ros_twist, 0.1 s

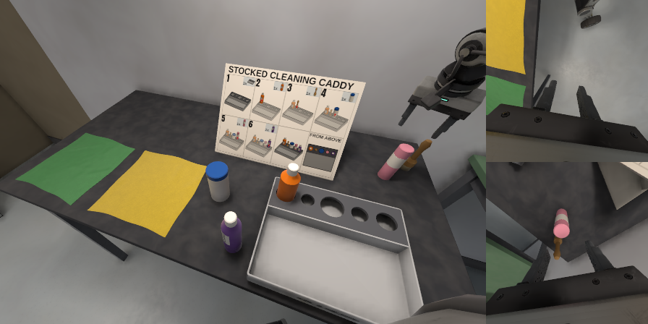R 443 -558 195, 12 -19 -98, 83 56 0, 68. L 291 380 223, 0 0 -100, -87 50 0, 40. Base. Camera 118 -15 514, 67 -13 -73, -19 -98 0

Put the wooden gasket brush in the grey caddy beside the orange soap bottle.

right_twist: {linear: {x: 0.034, y: -0.219, z: -0.066}, angular: {x: 0.07, y: 0.07, z: -0.26}}
right_gripper: {position: 0.068}
left_twist: {linear: {x: 0.000, y: 0.000, z: 0.000}, angular: {x: 0.00, y: 0.00, z: 0.00}}
left_gripper: {position: 0.040}
cmd_vel: {linear: {x: 0.000, y: 0.000}, angular: {z: 0.00}}
